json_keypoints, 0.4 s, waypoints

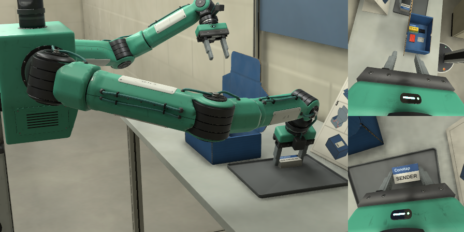R 754 -208 22, 4 41 -91, 100 -8 1, 68. L 706 223 280, 2 -61 -79, -100 -1 -2, 50. Base. Camera -36 -1608 602, 28 92 -27, 95 -30 -3
{"right": {"points": [749.2, -256.6, 131.5, 710.2, -204.2, 21.6, 797.8, -211.2, 22.4]}, "left": {"points": [704.2, 296.3, 374.7, 671.4, 222.3, 279.4, 741.6, 223.1, 280.5]}, "base": [0.0, 0.0, 0.000]}

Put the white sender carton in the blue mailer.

{"right": {"points": [749.7, -256.6, 145.2, 715.4, -204.5, 35.5, 793.6, -210.6, 36.1]}, "base": [0.1, -0.2, 0.000]}
